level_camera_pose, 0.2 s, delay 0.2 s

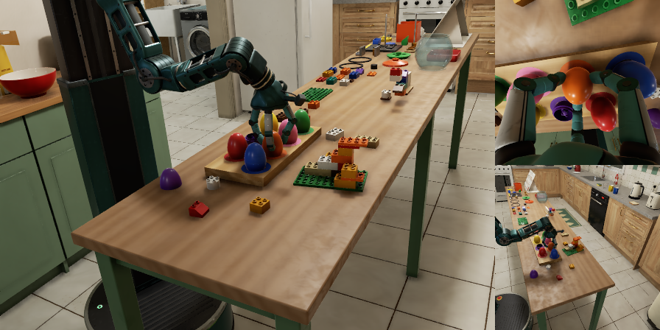R 32 426 1070, 2 100 0, -93 1 -36, 44, tips 0 -29 151, 26 15 151, -27 16 151. Base. Camera 487, -3 41 91, 100 8 0
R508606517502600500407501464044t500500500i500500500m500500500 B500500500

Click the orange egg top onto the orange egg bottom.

R508605518500600500407500464029t500520492i475485487m525485488
